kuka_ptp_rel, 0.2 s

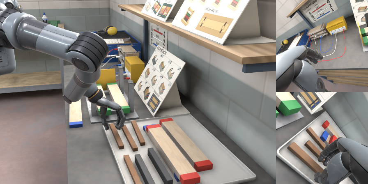R joints 34 82 -88 130 10 -77 114, 404 -321 55, -11 -17 -98, 86 -52 0, 27, tips 17 25 124, 25 69 125, 6 68 124, -15 69 121. L joints -5 64 21 131 61 -85 27, 480 397 337, 0 0 -100, -100 0 0, 96, tips 17 13 122, 29 -106 123, 6 -107 125, -18 -107 121. Torso joints 777. Camera -331 -1139 625, 69 63 -36, 67 -74 0

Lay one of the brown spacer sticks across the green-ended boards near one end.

R: PTP_REL {A1 0.61, A2 -2.86, A3 0.37, A4 -0.88, A5 0.18, A6 -2.39, A7 -0.05}
R: GRIP(26.7)
L: PTP_REL {A1 -0.05, A2 -0.02, A3 0.07, A4 0.09, A5 0.00, A6 -0.04, A7 0.02}
